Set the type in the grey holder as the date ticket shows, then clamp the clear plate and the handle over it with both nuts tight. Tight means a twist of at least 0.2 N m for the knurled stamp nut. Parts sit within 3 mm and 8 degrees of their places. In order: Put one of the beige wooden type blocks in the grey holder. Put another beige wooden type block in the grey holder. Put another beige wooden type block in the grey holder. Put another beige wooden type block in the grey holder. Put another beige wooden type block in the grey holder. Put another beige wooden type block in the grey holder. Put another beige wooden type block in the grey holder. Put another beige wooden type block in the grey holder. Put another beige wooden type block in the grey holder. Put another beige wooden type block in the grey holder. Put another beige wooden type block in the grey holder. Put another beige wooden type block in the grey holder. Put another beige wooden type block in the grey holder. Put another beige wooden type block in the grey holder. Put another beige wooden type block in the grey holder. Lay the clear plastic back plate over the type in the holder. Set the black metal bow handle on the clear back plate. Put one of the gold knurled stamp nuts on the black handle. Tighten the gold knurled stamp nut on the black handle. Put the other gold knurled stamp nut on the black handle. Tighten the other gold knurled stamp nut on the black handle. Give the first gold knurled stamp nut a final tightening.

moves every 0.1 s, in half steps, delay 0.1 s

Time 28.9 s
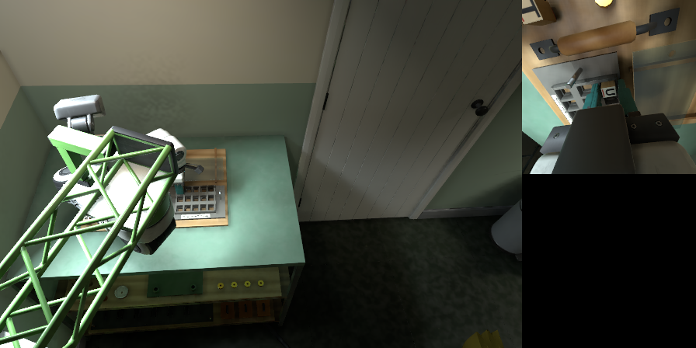C553 R437810462500600500492500600033e371739415

R499472502e494480506
R496462507502504501500e493472507
R489460517503510502500e493470507
R473462540508528506500e491464506
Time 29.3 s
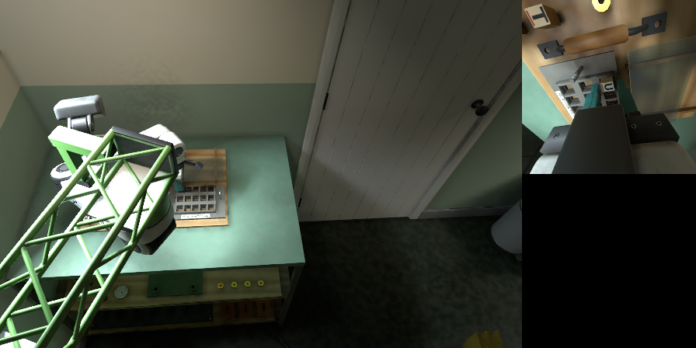C553 R436803464499600501496499600033e370734416

R457468563515548510500e492454509
R444476583520568516500e493450510
R435482596523580523500e495448511
R431486603521584529500e497464508
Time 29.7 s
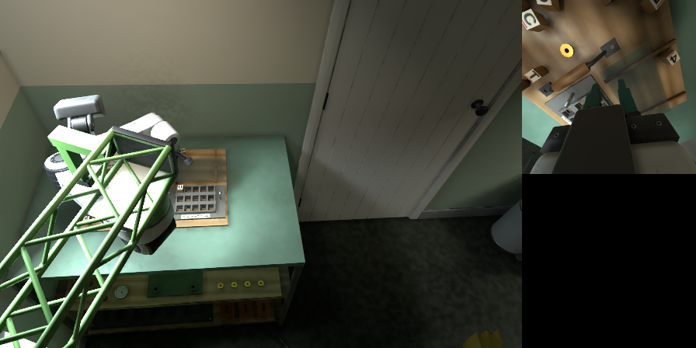C553 R425798481492598517541488590033e368724418

R431488603519582532500e501486506
R434496598518576534500e502494504
R441502588516566533500e505510503
R454512568509546526500e504518501
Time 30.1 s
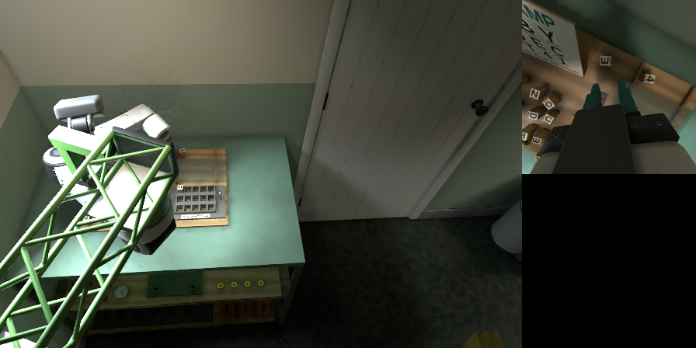C553 R411797502484592536585495553033e369722419

R470520545504526515500
R484524523503512507500
R496526507
R500516500
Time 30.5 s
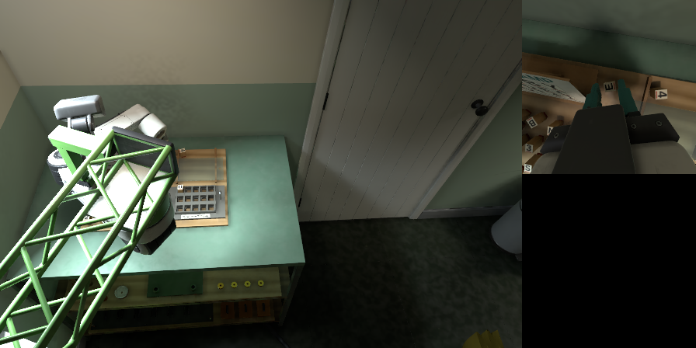C553 R406801508482590539591500542033e370725420

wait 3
R500500500
hold
hold
R501512498
R501526496
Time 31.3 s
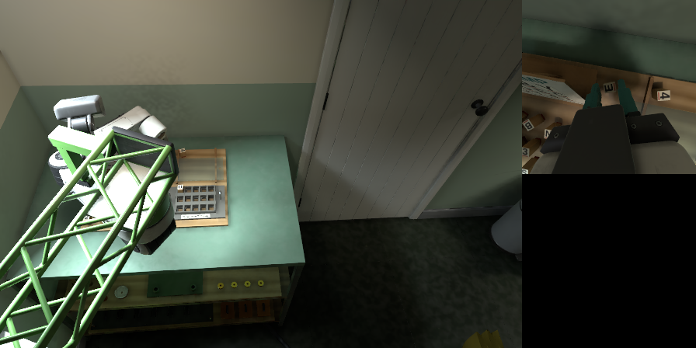C553 R406803508482590540591500542033e371727420

R501532496
R500526500
R502516501
hold
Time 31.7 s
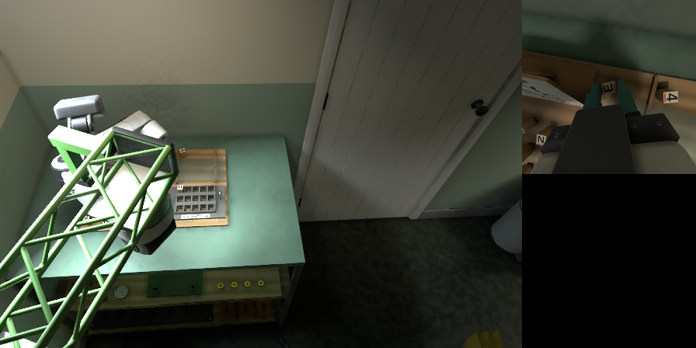C553 R406809508482590540591500542033e372730420

hold
R498500499502500501467
hold
hold
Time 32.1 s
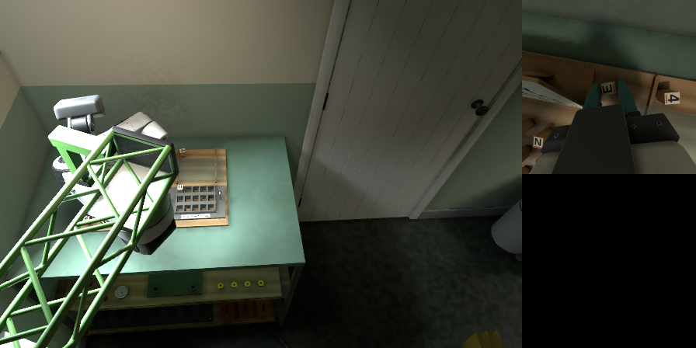C553 R406809508482590540591500542033e372730420

R501498498
hold
hold
hold
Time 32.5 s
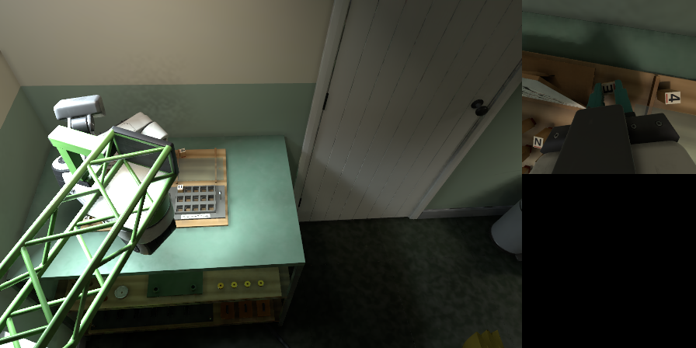C553 R406809507482590540591500542023e372730420

hold
R500486500
R500472500e497478505
R502458497498502499500
R507450493496508499500
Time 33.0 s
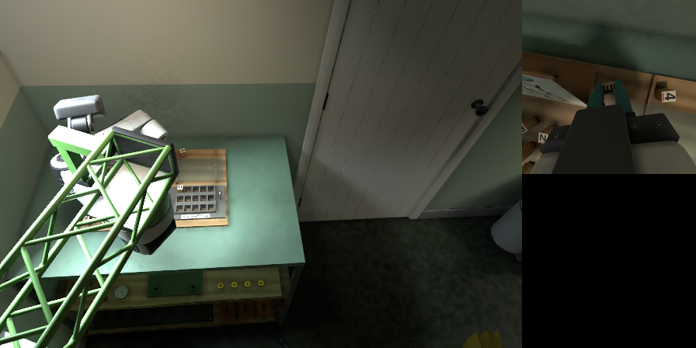C553 R407804507482590540591500541023e370727420

R523450480492524502500
R540460462486544503500
R555472448482566502500e483496479
R562482440478582500500e484506477
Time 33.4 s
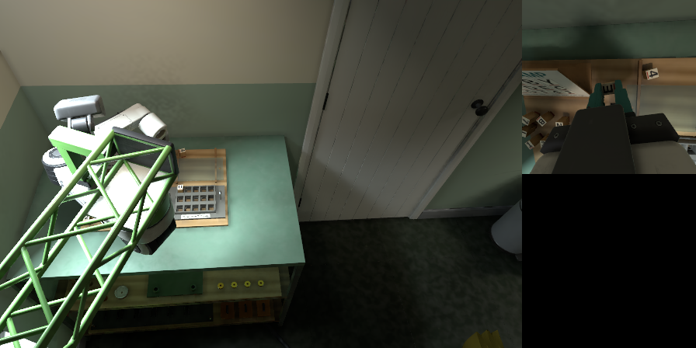C553 R414795500492593536599504511023e367722417

R565492435481588499500e488502482
R568496435486590495500e488502482
R569498433491590492500e487508479
R566498434495590489500
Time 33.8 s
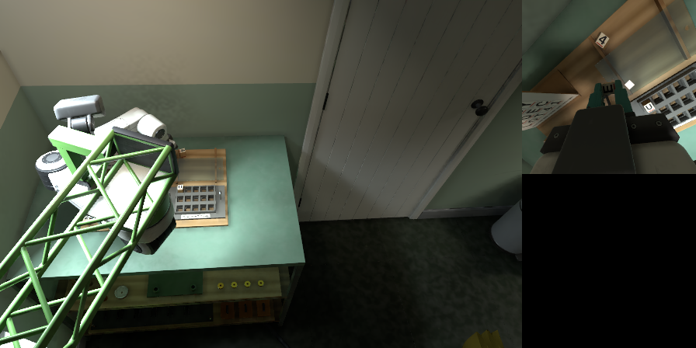C553 R429794486514596523585500448023e365723413

R568498435501590488500
R568498435505590486500
R566500434510586482500e498532482
R564502437512578482500
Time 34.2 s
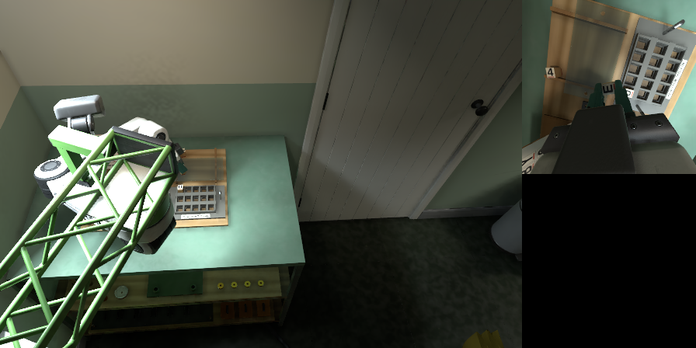C553 R441794474532594512543496410023e364727410

R553508446510556485500
R540514459506532492500
R523516477502514497500
R508518491
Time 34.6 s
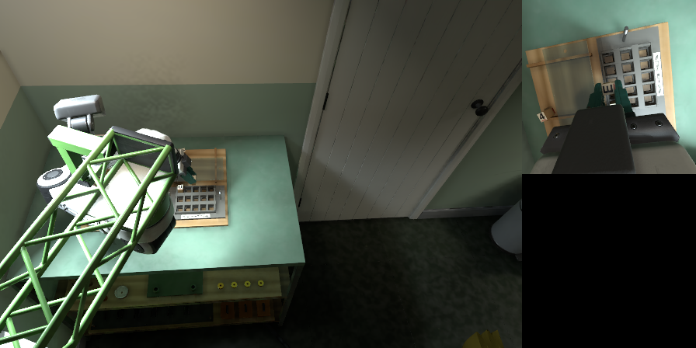C553 R452796463543590504508501400023e364735407

hold
R500504500
hold
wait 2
R500510500
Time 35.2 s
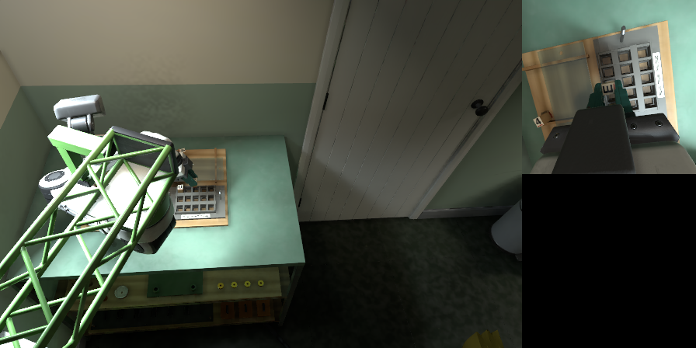C553 R452798463544590503507500400023e365736407

R499524502
R501532503
R501532503e506514502
R502528501e504510501
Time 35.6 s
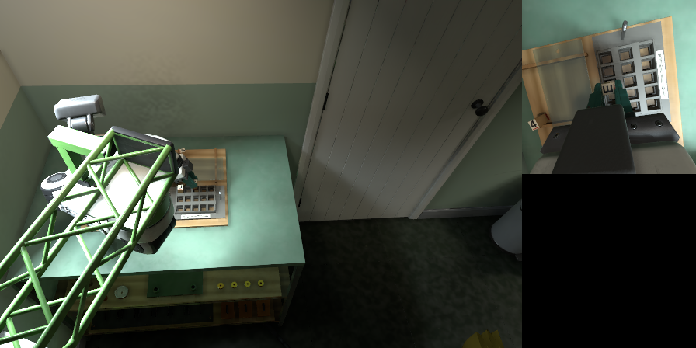C553 R452803464544590503507500400023e366739407

R499524502e502512497
R500520500e504512498
R500516500500500500510e501508498
R497512501
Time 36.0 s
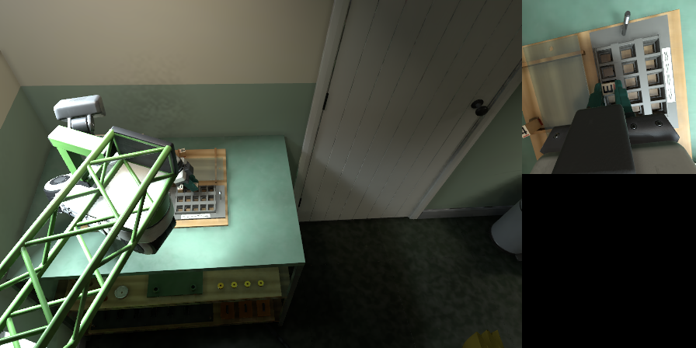C553 R452808464544590503507500400023e367741407

hold
hold
hold
hold
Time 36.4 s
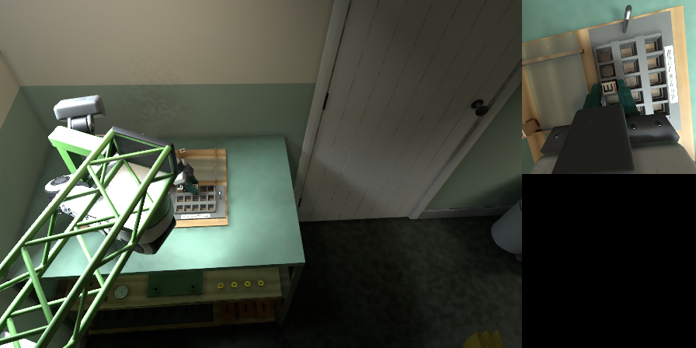C553 R452809464544590503507500400033e367741407

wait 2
R500486500
R500472500
R496454499
R488442497499500502500
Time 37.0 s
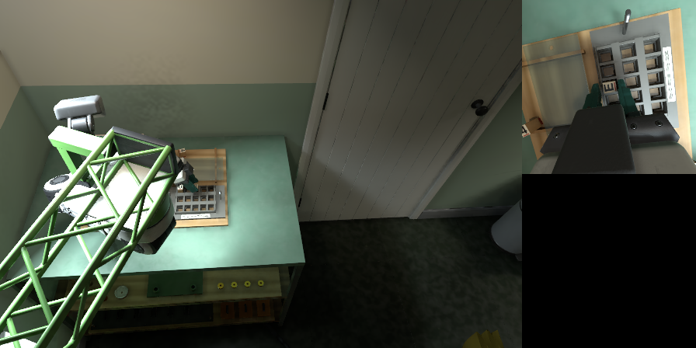C553 R452806464543590503508500400033e366740407

R468440490499500504500
R447448486499500509500e471450478
R422464479498500513500e464448461
R401482474499500516500e464454449
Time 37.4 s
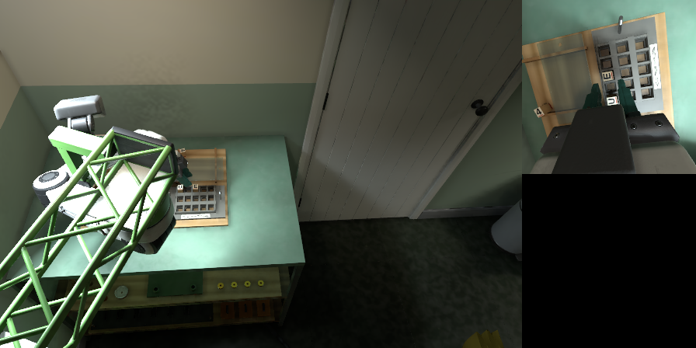C553 R443793462539592503508500400033e360729402

R390496469498500518500e465462440
R386504469498500518500e469464438
R385508471498500521500e473462440
R385508471498500521500
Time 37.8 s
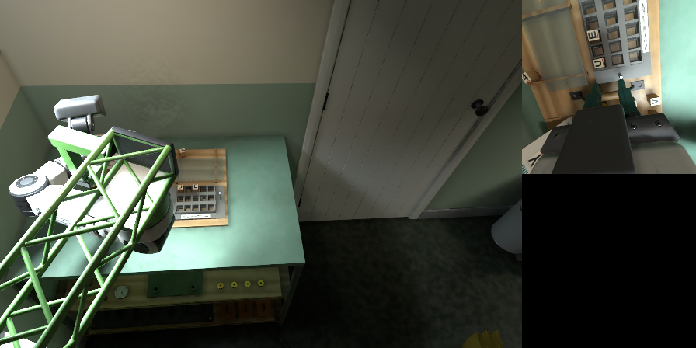C553 R423793456529596502508500400033e354723392

R385508471497500519500
R383508469498500518500
R383508469499500519500e486468445
R385508471498500521500
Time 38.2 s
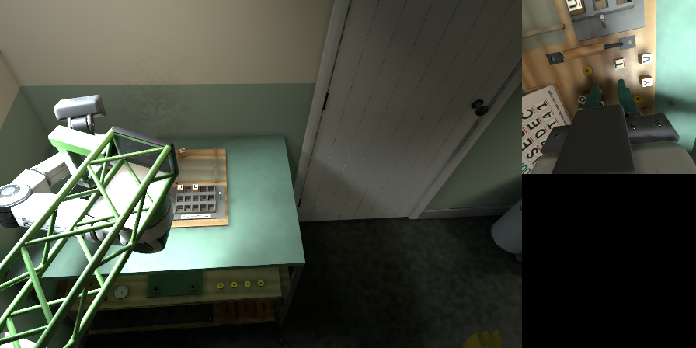C553 R395795449513599501508500400033e349715376

R394512472498500518500
R406518475498500513500
R427524480500500510500
R451528486
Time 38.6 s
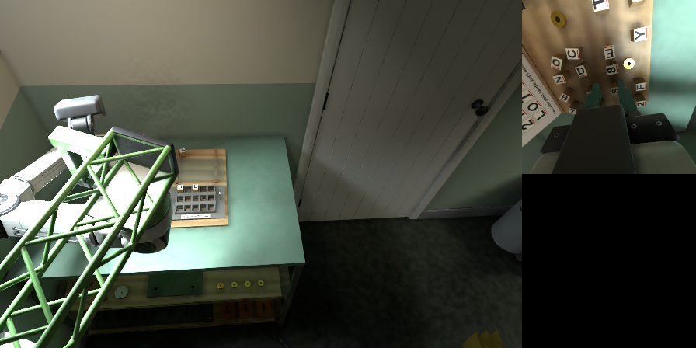C553 R373798443502600500508500400033e348713368

R474528492e501506496
R491526499499500502500e501508506
R500514500
hold
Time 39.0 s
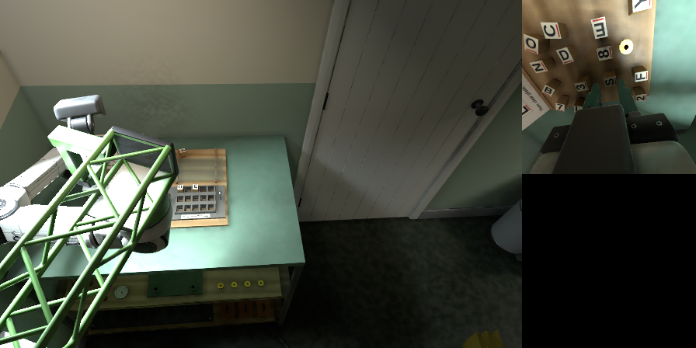C553 R368804442500600500508500400033e348715367

R500500500
R500500500
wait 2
R501506498
R502514497
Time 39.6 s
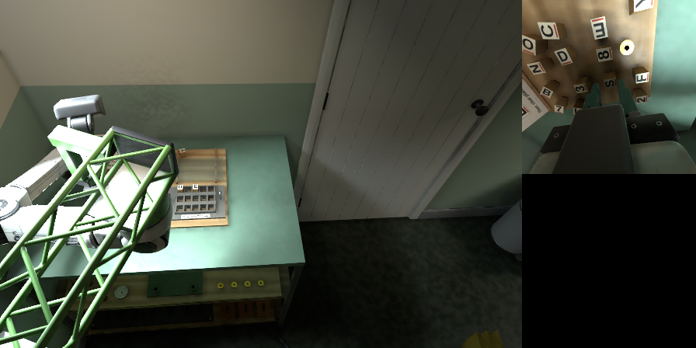C553 R368804442500600500508500400033e348716367

R502522497
R502524497
R502522497
R501518498
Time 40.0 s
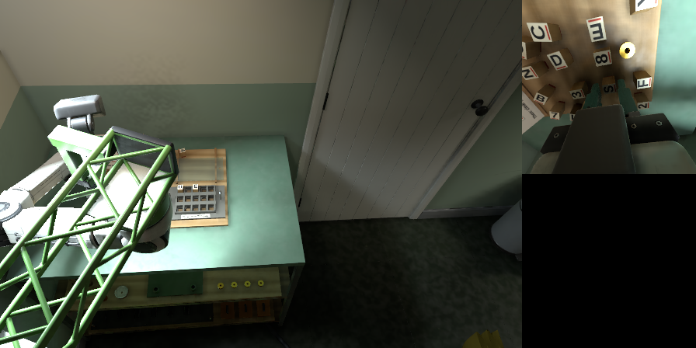C553 R368809441500600500508500400033e349719367

R500510500
hold
hold
R500500500500500500467
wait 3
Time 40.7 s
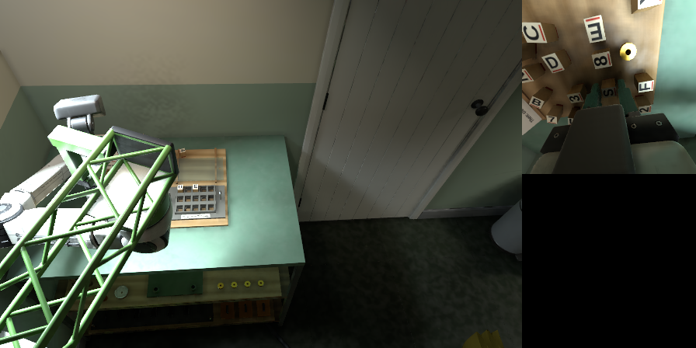C553 R368811441500600500508500400031e349720368

hold
hold
hold
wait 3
R500484500
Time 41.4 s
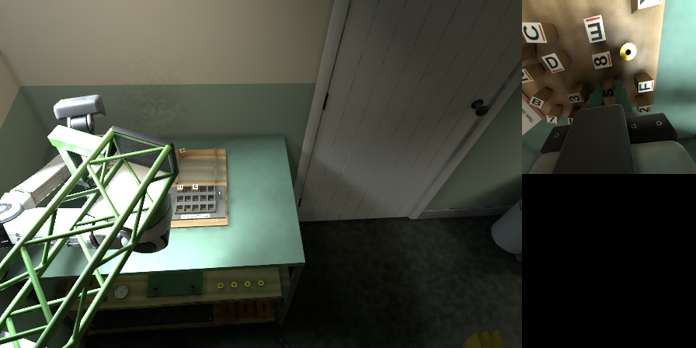C553 R368811441500600500508500400023e349720368

R500466500
R504444501
R512430503e496452499
R530428508e496450507
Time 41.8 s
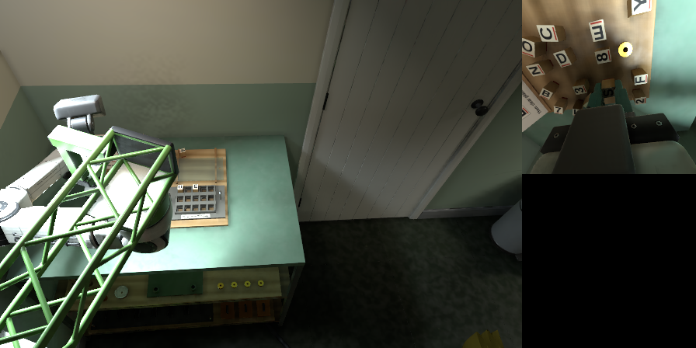C553 R369800441500600500508500400023e348713367

R550436515e498460521
R579456522e503478543
R601474529e507492565
R616494532e513504584
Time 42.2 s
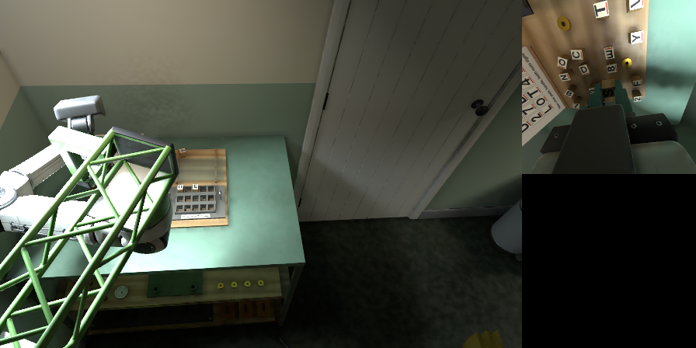C553 R385790446500600500508500400023e349708376

R619504535e519514593
R620508533e527530596
R620510533e535562591
R622508534e543580587
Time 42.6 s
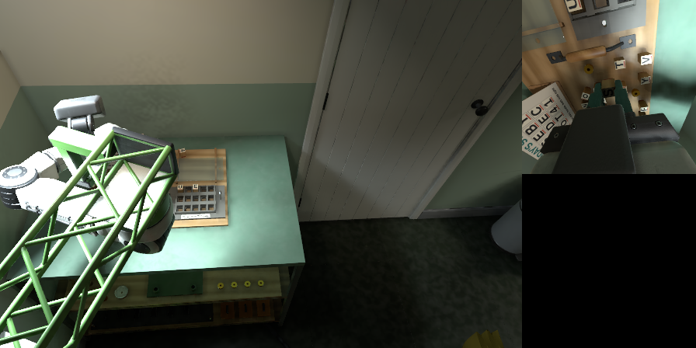C553 R411791453500600500508500400023e354715396

R619510535e554562595
R615510534
R607512531
R587516525
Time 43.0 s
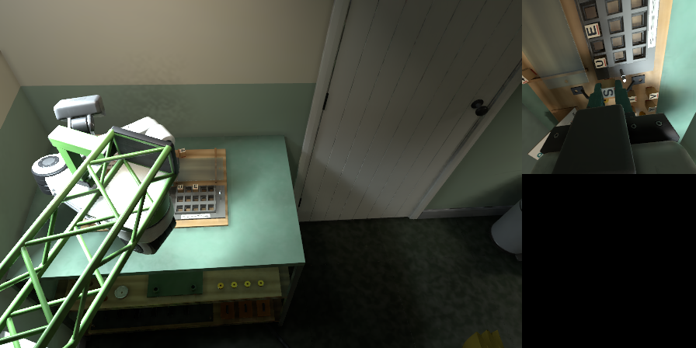C553 R435794460500600499508499400023e367725416

R564520516
R537522510
R515520503
R504512501
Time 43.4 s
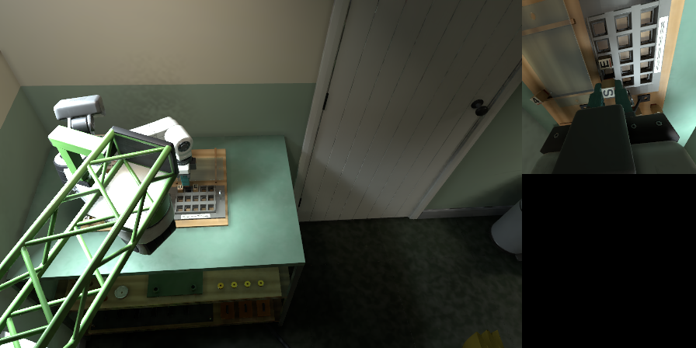C553 R444798463500600500508500400023e373728422

R500504500
hold
hold
hold
R500510500
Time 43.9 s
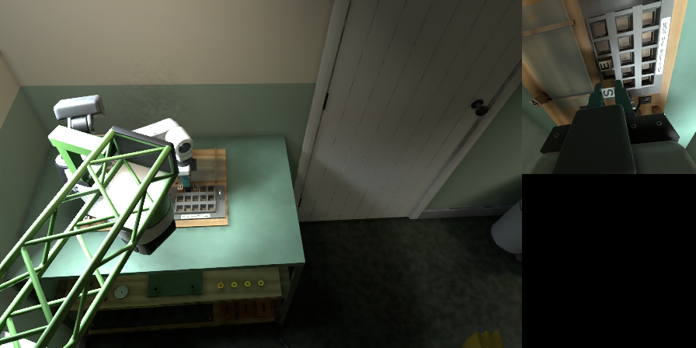C553 R444799463500600500508500400023e373729422

R500524500
R500532500
R500534500
R500530500
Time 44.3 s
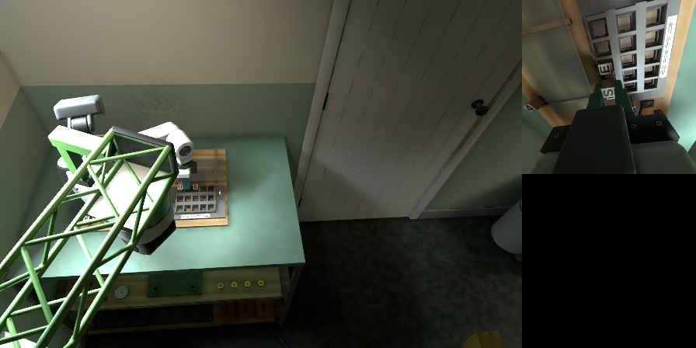C553 R444805463500600500508500400023e374732422

R500524500
R498520499
R498516499500500500510e500502500
R498510499
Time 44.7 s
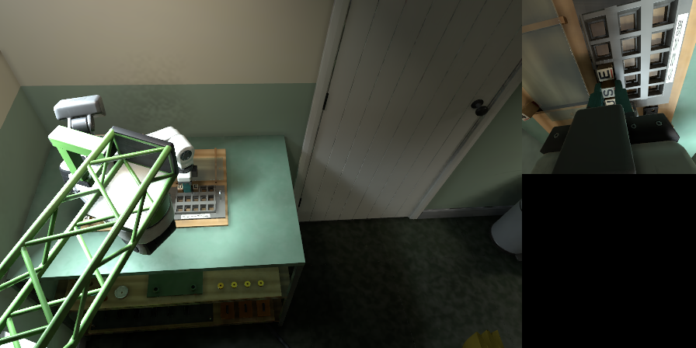C553 R444810463500600500508500400023e375735421

hold
hold
hold
hold
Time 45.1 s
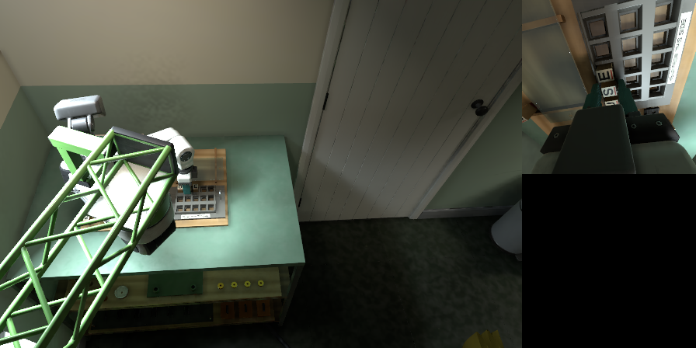C553 R444810463500600500508500400033e375735422

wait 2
R500484500
R499468502
R492448502502488501500
R483436503502472501500
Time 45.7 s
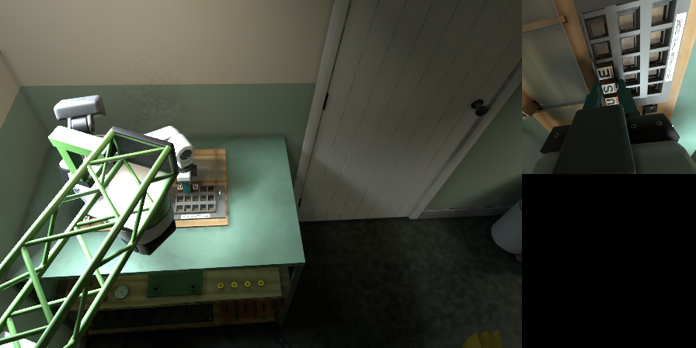C553 R444806463500600500509500400033e374732422

R466440504500446500500
R449454507500422500500e471488468
R441470509500408500500e470494463
R438482509500404500500e470504458
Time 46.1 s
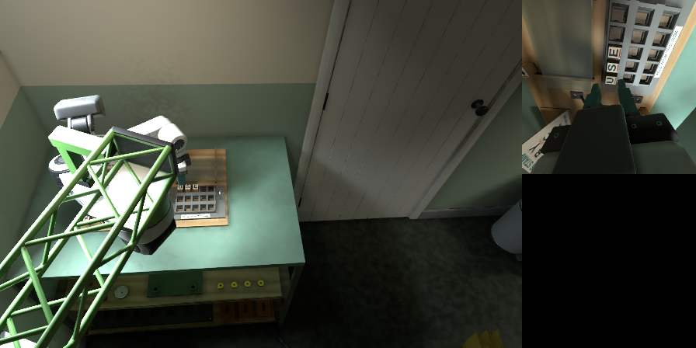C553 R435794464500600500552501414033e368728416

R436494510500402500500e475512459
R433498510500402500500e477516458
R436500510500402500500e481516461
R436502510500402500500e484516463
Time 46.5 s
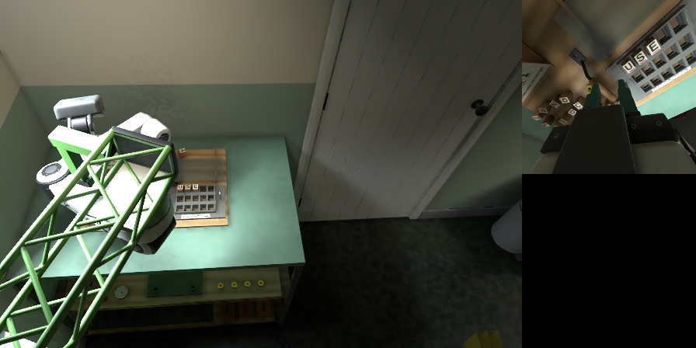C553 R422793466500600500596500470033e363732407

R436504510500404500500e488516468
R434504511500404500500e488516468
R434504508500402500500e491518470
R435504507500402500500e493516471
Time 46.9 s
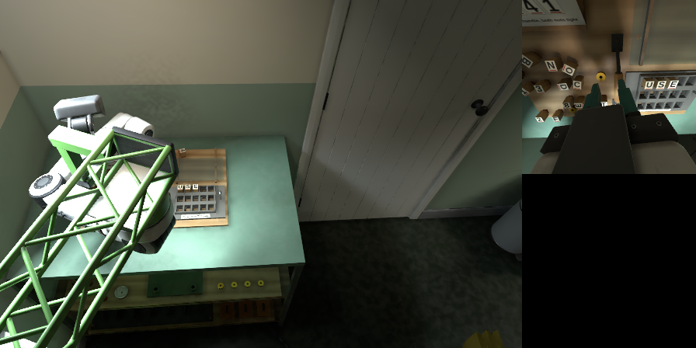C553 R409794468500600500595500533033e361734401

R436504510500402500500e495516475
R436504510500402500500e496516478
R436504510502402501500e498516482
R436504510502402501500e500516483
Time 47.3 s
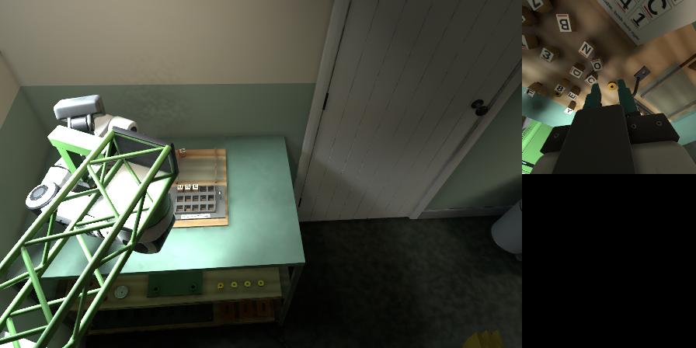C553 R394795470501600500540500592033e359739394

R436504510500402500500e502516487
R436504510500404500500e502514489
R431508509500404500500e503514492
R430514511500408500500e503512495
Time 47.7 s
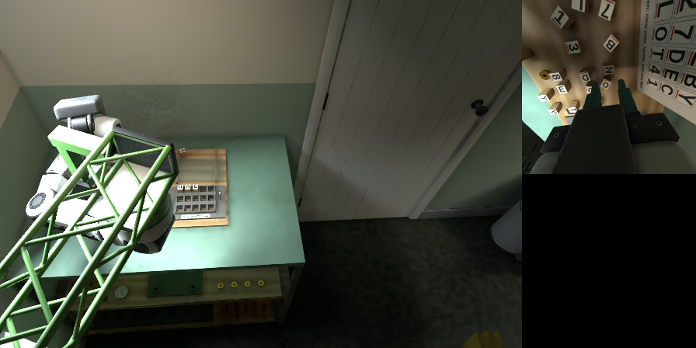C553 R380796473500600500470500595033e360742392

R436522510501430503500
R448528509501456503500
R468530505500478500500
R487526501
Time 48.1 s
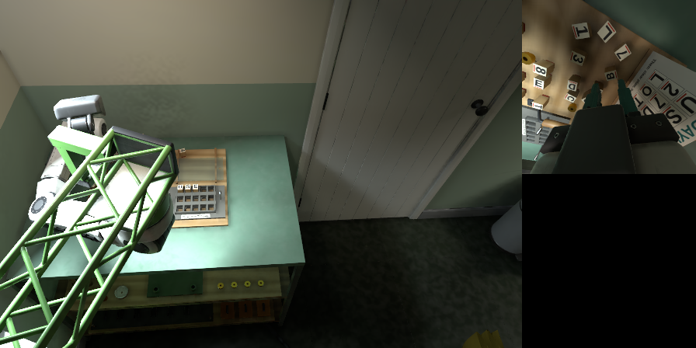C553 R367801474500600500430500572033e361745392

R498516499
R500506500502500501500
hold
hold
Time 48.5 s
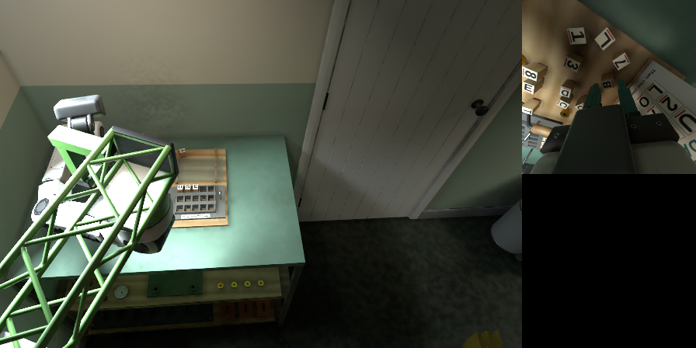C553 R366804475500600500429500571033e362746392

hold
R502512497
R501524496
R501530496
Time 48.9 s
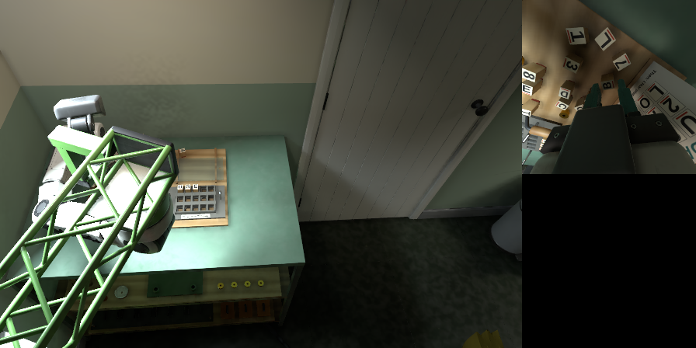C553 R366807474500600500429500571033e362747391

R501528498
R500518500
hold
R500498500
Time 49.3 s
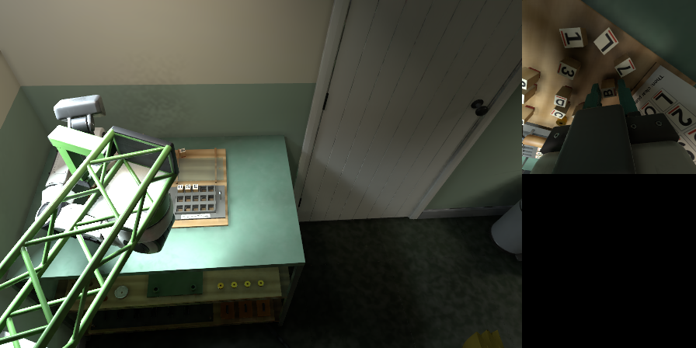C553 R366811474500600500429500571033e363749391

R500498500499500502467
hold
R500500500500500500500
hold
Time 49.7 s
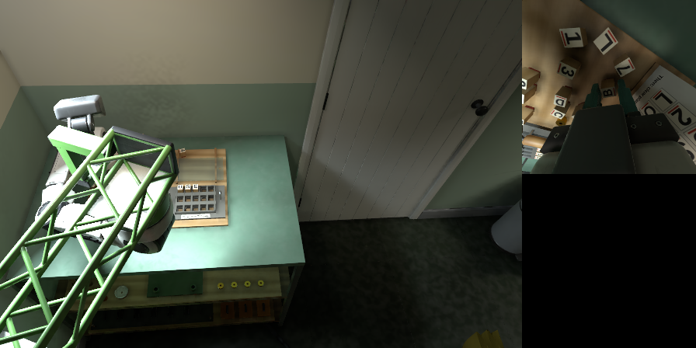C553 R366811474500600500429500571027e363749391

hold
hold
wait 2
R501486498e493488500
R501468498
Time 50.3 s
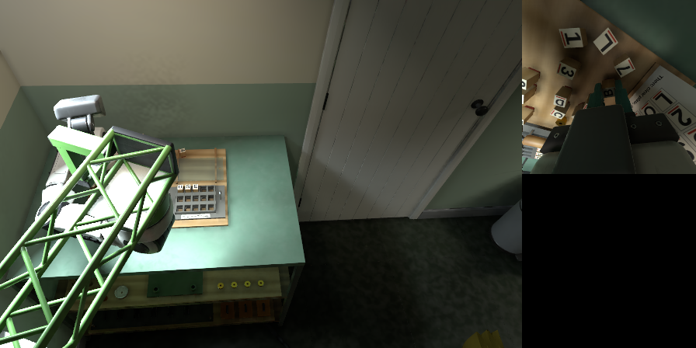C553 R366811474500600500429500571023e363748391

R503446499500506500500
R510432500500514500500
R526428498500534500500
R544438496498558499500e487464505
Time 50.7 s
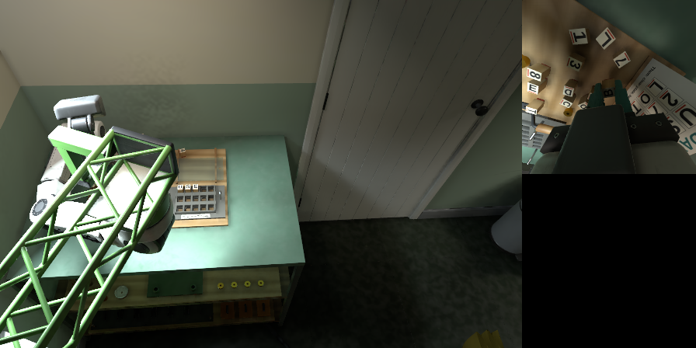C553 R368798474499600501435499576023e360743391

R559454494498578499500e490468508
R568470493498588499500e495476511
R573486492500592500500e499486512
R573494492500594500500e502488516
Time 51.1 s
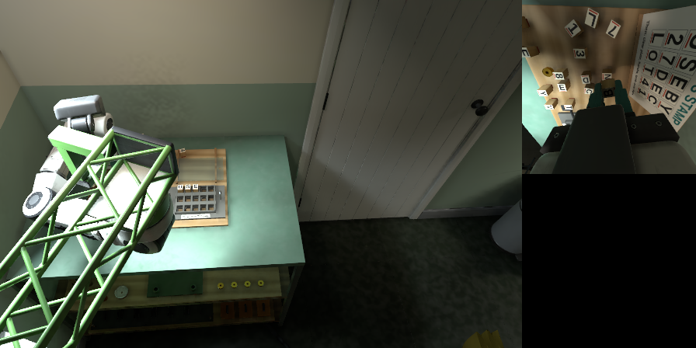C553 R381790473500600500488500599023e359737393

R574500490498594499500e503490517
R573504492498594499500e505492521
R575504493500594500500e508492524
R575504493500594500500e508490527
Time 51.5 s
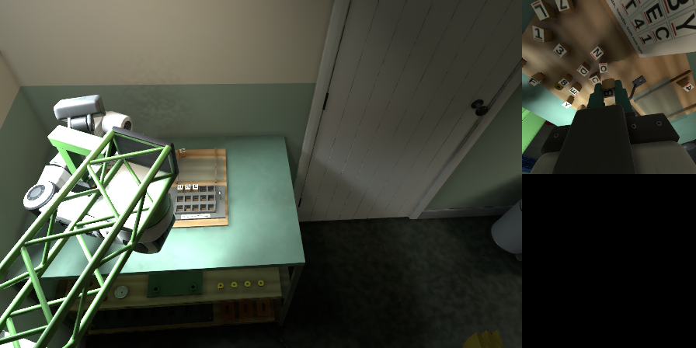C553 R397790471500600500555500583023e360735398

R576504491500594500500e512490532
R573504492498594499500e514490533
R573504492498594499500e516488537
R573504492500594500500e518488538
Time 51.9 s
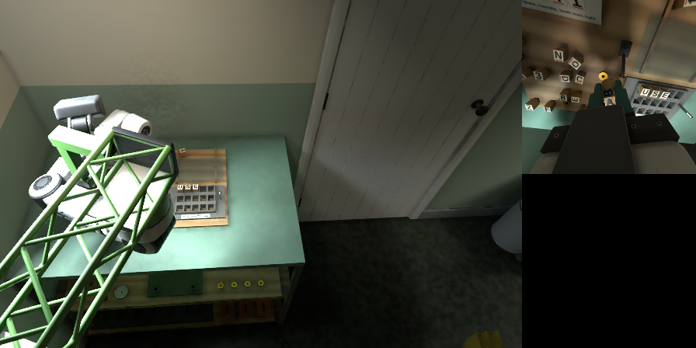C553 R413791469500600500596500528023e362733405

R576504491500594500500e521492541
R573502492500594500500e524490543
R573504492500594500500e526488544
R575504493498594499500e529488546
